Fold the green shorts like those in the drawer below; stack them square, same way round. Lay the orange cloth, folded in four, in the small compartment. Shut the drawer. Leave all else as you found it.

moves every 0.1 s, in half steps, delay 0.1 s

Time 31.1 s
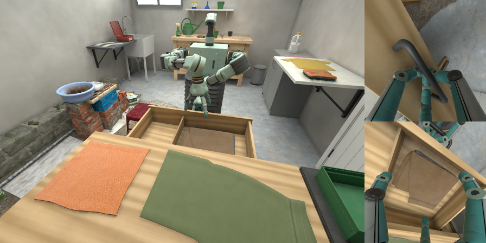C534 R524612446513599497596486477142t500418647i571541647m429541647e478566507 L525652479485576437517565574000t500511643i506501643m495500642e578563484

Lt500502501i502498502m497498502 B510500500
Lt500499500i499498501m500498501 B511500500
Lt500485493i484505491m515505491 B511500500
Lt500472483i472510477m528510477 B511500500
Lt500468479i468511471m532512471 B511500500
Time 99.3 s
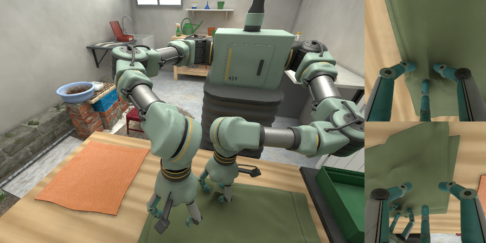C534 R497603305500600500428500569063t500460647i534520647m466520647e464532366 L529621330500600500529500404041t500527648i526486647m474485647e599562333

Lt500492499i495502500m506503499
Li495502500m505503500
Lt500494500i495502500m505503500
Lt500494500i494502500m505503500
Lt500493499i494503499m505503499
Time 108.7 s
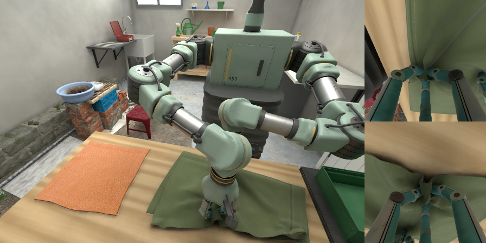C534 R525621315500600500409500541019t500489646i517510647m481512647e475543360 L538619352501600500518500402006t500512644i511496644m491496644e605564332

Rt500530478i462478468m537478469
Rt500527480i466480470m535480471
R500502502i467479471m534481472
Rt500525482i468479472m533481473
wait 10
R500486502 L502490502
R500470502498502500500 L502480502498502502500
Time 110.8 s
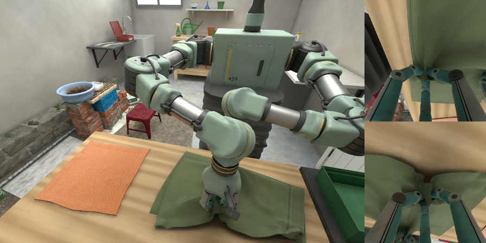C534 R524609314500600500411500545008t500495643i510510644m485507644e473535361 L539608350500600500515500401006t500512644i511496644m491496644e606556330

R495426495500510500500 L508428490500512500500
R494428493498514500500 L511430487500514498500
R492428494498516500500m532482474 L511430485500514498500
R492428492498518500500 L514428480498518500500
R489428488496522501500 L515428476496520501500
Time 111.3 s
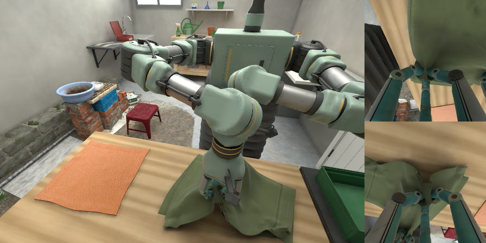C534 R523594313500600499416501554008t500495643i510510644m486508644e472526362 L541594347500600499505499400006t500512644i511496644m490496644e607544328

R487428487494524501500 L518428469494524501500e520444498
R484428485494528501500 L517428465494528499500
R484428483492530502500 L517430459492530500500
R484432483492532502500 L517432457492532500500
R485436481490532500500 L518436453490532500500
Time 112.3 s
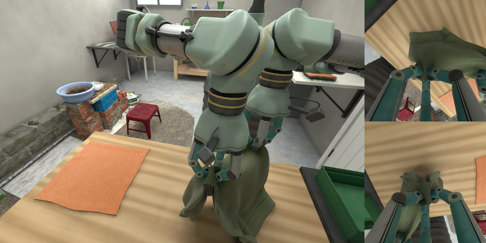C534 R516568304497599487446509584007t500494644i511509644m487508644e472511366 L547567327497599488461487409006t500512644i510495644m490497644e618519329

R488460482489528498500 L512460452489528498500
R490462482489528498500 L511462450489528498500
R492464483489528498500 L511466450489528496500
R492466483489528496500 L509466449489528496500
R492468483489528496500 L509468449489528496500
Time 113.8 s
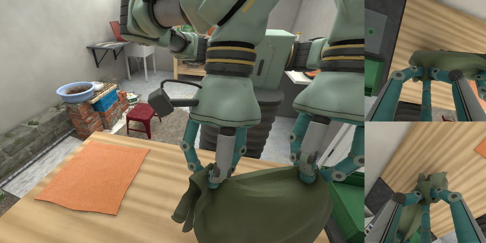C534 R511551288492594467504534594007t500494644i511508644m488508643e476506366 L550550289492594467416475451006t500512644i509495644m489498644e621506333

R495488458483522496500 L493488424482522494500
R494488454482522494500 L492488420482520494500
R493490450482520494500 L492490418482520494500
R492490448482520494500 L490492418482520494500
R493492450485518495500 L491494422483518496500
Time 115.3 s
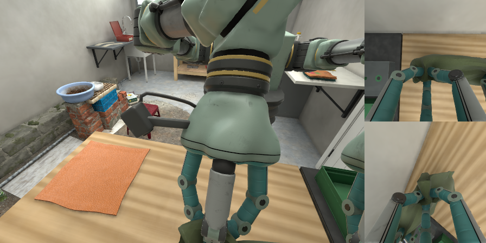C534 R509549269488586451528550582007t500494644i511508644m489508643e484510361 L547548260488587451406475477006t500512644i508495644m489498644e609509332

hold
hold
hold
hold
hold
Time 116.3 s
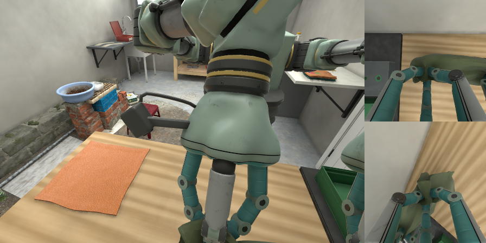C534 R509549269488586451528550582007t500494644i511508644m489508643e484510361 L547548260488587451406475477006t500512644i508495644m489498644e609509332

B488493500
B475486500
B462480500
B452474500
R494488520 B445470500
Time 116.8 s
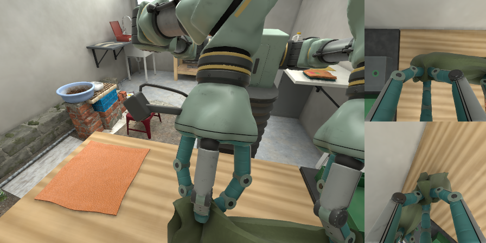C534 R505549284488587451528550582007t500494644i511508644m489508643e478509376 L543548275488587452406474477006t500512644i508495644m489498644e605508347

B442468500
B443468500
B446470500
B453474500
B462479500
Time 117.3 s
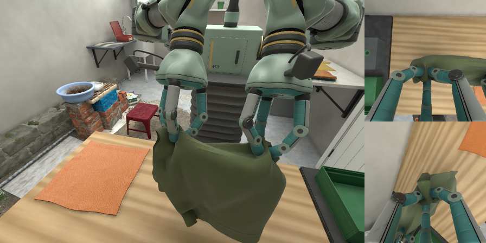C534 R495548315489586451528550582007t500494644i511508644m489509643e471510406 L533548306489587451406475477006t500512644i508495644m489498644e596509377

B473485500
B486492500
hold
hold
hold
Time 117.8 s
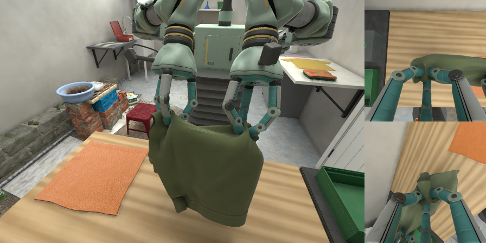C534 R494549322489587451528550582007t500494644i511508644m489508643e470510413 L531548313488587452406475477006t500512644i508495644m489498644e593510385

hold
hold
hold
hold
hold
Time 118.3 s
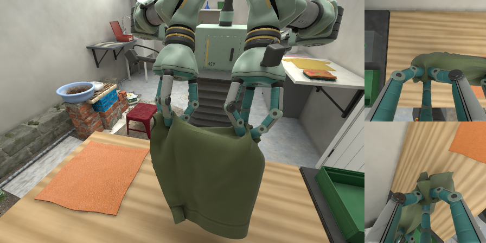C534 R494548323488586451528550582007t500494644i511508644m489508643e468510414 L531547314488586451406474477006t500512644i508495644m489498644e594509385

hold
hold
hold
R501496506 L501496506
hold
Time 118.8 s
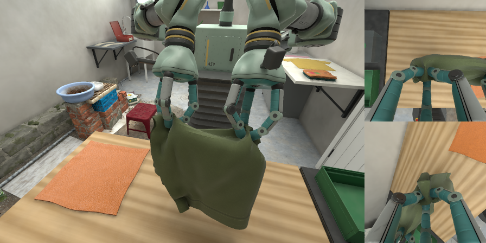C534 R494549322488587451528550582007t500494644i511508644m489508643e469510414 L532548313488587452406475477006t500512644i508495644m489498644e594509385

hold
hold
hold
hold
hold
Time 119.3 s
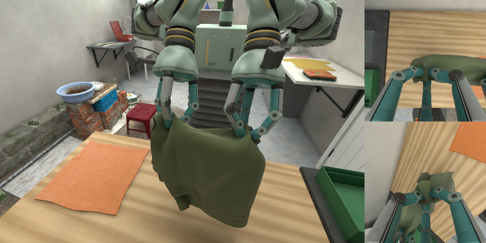C534 R494549322488587451528550582007t500494644i511508644m489508643e469510414 L531548313488587452406475477006t500512644i508495644m489498644e593509385

hold
hold
hold
R499496504
hold
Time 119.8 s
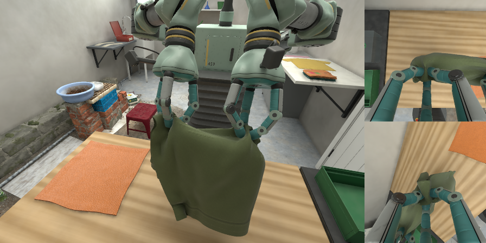C534 R494549322488586451528550582007t500494644i511508644m489508643e469510414 L531548313488587451406475477006t500512644i508495644m489498644e594509385

hold
hold
hold
hold
hold
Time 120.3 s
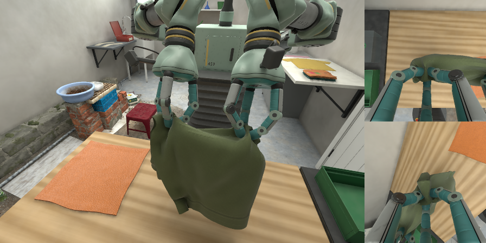C534 R494549322488586451528550582007t500494644i511508644m489508643e469510414 L531548313488587451406475477006t500512644i508495644m489498644e593509385

hold
hold
hold
hold
hold
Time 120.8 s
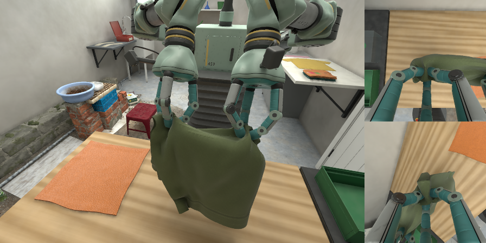C534 R494549322488586451528550582007t500494644i511508644m489508643e469510414 L531548313488587451406475477006t500512644i508495644m489498644e593509385

hold
hold
hold
hold
hold
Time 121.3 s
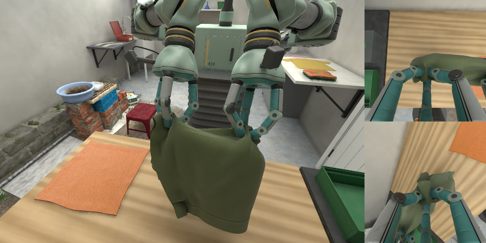C534 R494549322488586451528550582007t500494644i511508644m489508643e469510414 L531548313488587451406475477006t500512644i508495644m489498644e593509385

hold
hold
hold
hold
hold
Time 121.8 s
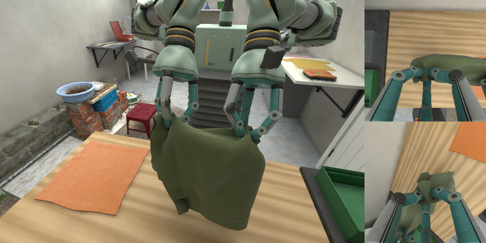C534 R494549322488586451528550582007t500494644i511508644m489508643e469510414 L531548313488587451406475477006t500512644i508495644m489498644e593509385

hold
hold
R504506507 L502508510
R505516511 L501520514
R506534517 L502536520
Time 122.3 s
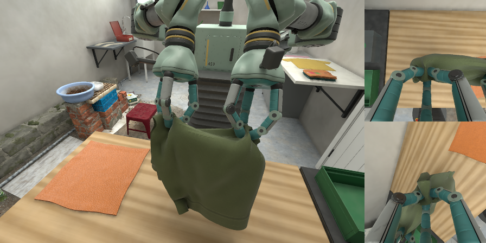C534 R494550323488586451528550582007t500494644i511508644m489508643e468511414 L532550314488587451406475477006t500512644i508495644m489498644e595510385

R505544523 L505546523
R507550531 L509550531
R511552539 L508552537
R510550543 L510550545
R511550549 L511548549
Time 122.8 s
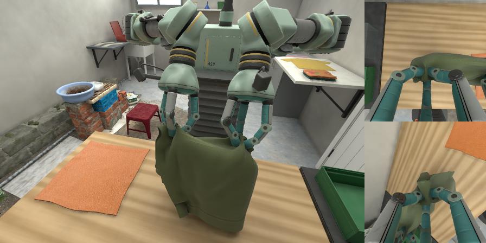C534 R496561329488586451528550582007t500494644i511508644m489508643e461516415 L533561320488587451406474477006t500512644i508495644m489498644e602515383

R512548553 L514548552
R513544557 L512546555
R513544557 L513544557
R513544559 L513542559
R513544559 L515544558
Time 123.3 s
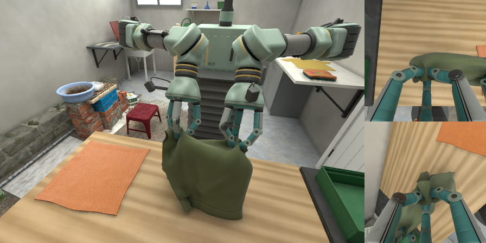C534 R498571340488586451528550582007t500494644i511508644m489508643e454520418 L535571331488586451406474477006t500512644i508495644m489498644e609519382

R513544559 L515544558
R513544557 L515546556
R512546555 L512546555
R512544553 L512546555
R514546552 L512546555
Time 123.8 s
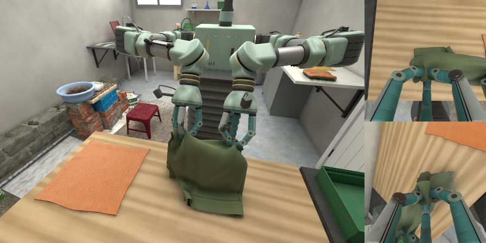C534 R501582351488586451528550582007t500494644i511508644m489508643e450525419 L538582343488586451406474477006t500512644i508495644m489498644e614523382

R512546553 L514546552
R512546555 L514548552
R512548555 L512546553
R512546553 L512546553
R512546553 L512546553
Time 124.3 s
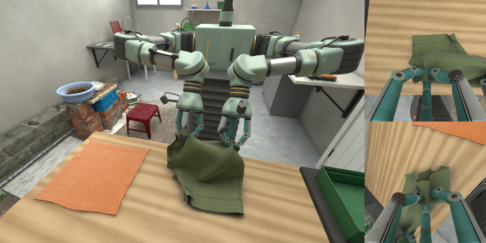C534 R504592362488586451528550582007t500494644i511508644m489508643e447530420 L541592354488586451406474477006t500512644i508495644m489498644e617529381

R512548553 L512548553
R512548553 L512548553
R512548553 L514548552
R512548553 L514546552
R513548550 L514548552
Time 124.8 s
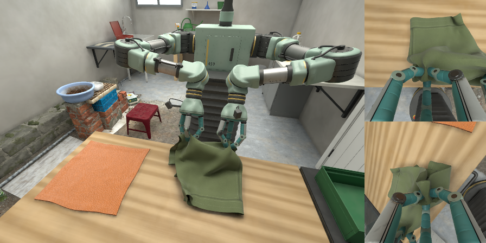C534 R506603373488586451528550582007t500494644i511508644m489508643e447537420 L543603364488586451406474477006t500512644i508495644m489498644e617535381

R513548550 L511548551
R513548550e509524494 L511550551
R511546549e513518493 L511546549
R510542545e520502487 L510544545e482514500
R508534537e520484487 L508534537e470486496
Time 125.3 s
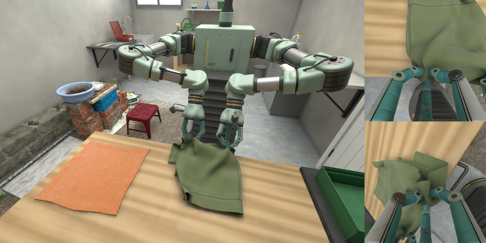C534 R509614383488586451528550582007t500494644i511508644m489508643e449541419 L546614375488587451406474477006t500512644i508495644m489498644e616541381

R507526531e520476487 L507526529e470474494
R504516520e512486491 L504514518500500498500
Re505496497 L502506510
hold
hold
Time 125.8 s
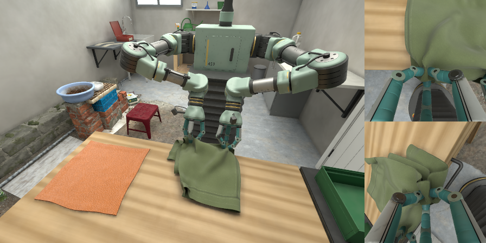C534 R510617387489586451528550582007t500494644i511508644m489508643e453538417 L547618378489586451406475477006t500512644i508495644m489498644e611538380

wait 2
Rm528482476 Lt500476484i470517472m534515472
Rt500513490i479486484m519487486 Lt500486491i480511483m523509483
Rt500488500i502500498m497500499 Lt500508500i504497498m499495498
Rt500473502i519510502m481510503 Lt500524503i522487503m481484503
Rt500469503i523513503m478513504 Lt500527503i526485503m477482503
Rt500474502i522513503m477513503 Lt500522502i524486503m477484503
Rt500490500i510506501m490506501 Lt500508501i510494501m490493501
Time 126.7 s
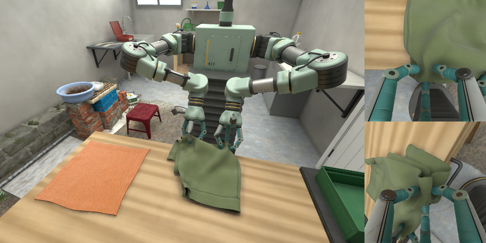C534 R510618387488586451528550582050t500466646i528516646m472516646e453538417 L547618378489587451406475477050t500535646i528484646m472484646e611538380

Rt500499500i502501500m497501500 Lt500501500m498499500
Rm502499500 Lt500498500i499501500
hold
Rt500501500
Li499500500
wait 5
L498498502
hold
hold
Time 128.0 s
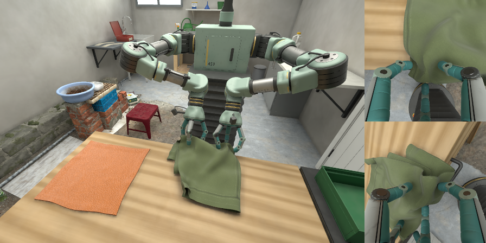C534 R510618387488586451528550582060t500462646i533519647m467519646e453538417 L546618378489587451406475477060t500538646i533481647m467481646e611538380

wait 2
R501494512506500499500 L503494514504500499500
R503490524510500498500 L505490523510500498500
R504480538517502494500 L512480534516502496500
R504470546523502493500 L517472539521502495500
R493454551527502494500 L526460541525502494500
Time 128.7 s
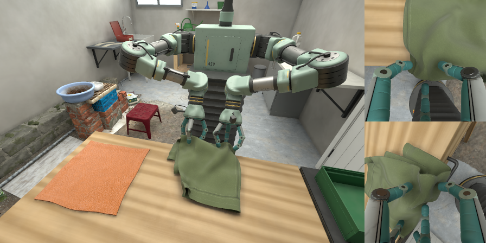C534 R510616391490590457529544585060t500462646i533519647m467519646e451537418 L547616382490589457405478476060t500538646i533481647m467481646e613536381

R481444553529500493500 L534450542527500494500
R470440548527500494500 L542444532527500494500
R461446544525500494500 L550444522525500494500
R449452536520500496500 L555450508521500495500
R440460532514500497500e437470557 L560458501516500496500
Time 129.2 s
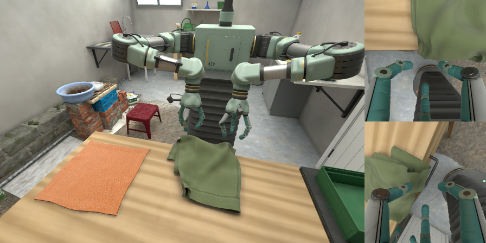C534 R505605402494597476531525592060t500462646i533519647m467519646e440529426 L556606389494597475405487473060t500538646i533481647m467481646e625529383

R432468526510500498500e434472564 L563466496510500498500
R429476522508500498500 L562472492508500498500
R436484516506500499500 L556480492506500499500
R447488510504500499500 L543486492506500499500
R468494505 L528492496
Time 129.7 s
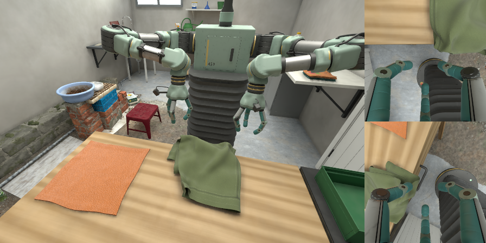C534 R491600407496598482531518593060t500462646i533519647m467519646e428525439 L568600388495598482404490473060t500538646i533481647m467481646e640525388

L514496499
hold
hold
R500496502
B499500500
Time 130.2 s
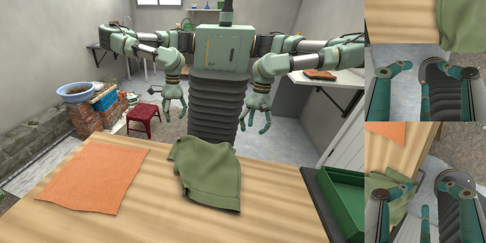C534 R488600407496598483531517593060t500462646i533519647m467519646e426525441 L571600387495598483404491472060t500538646i533481647m467481646e641525389

B494498500
B485496500
R501498506500500500500 B473493499
R500496510 B462490499
B451487499
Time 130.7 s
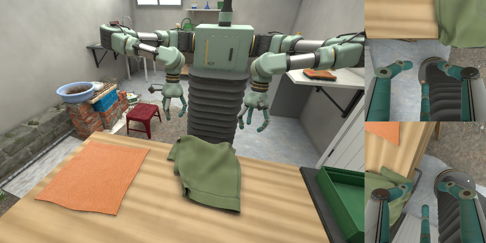C534 R488600416496599484532517593060t500462646i533519647m467519646e426525451 L571600396495599484404491473060t500538646i533481647m467481646e641525399

L498494509 B443485499
B437484498
B433483498
B431482498
B431481498
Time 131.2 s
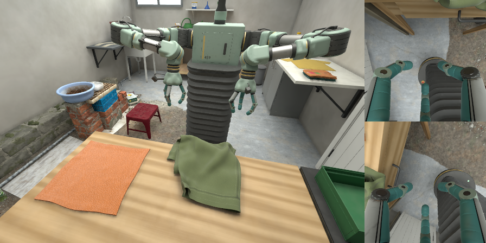C534 R486599450496598483532517593060t500462646i533519647m467519646e425525484 L569599429495598483404491473060t500538646i533481647m467481646e639525431

B432482498
B436483499
B442485499
B450487499
B458489499
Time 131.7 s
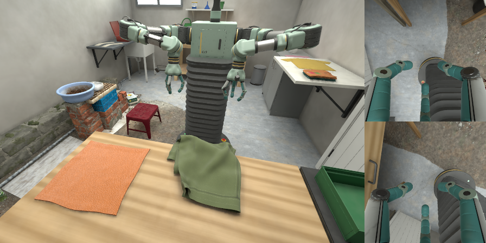C534 R485599482496598483533518593060t500462646i533519647m467519646e424525516 L568599462495598483404491474060t500538646i533481647m467481646e638525462

B469492499
B481495500
hold
hold
hold
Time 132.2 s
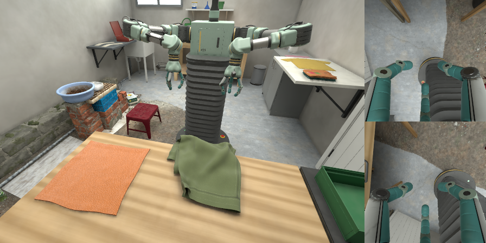C534 R485600491496598483533517593060t500462646i533519647m467519646e424525525 L567599470495598483404491474060t500538646i533481647m467481646e638525471

hold
hold
hold
hold
hold
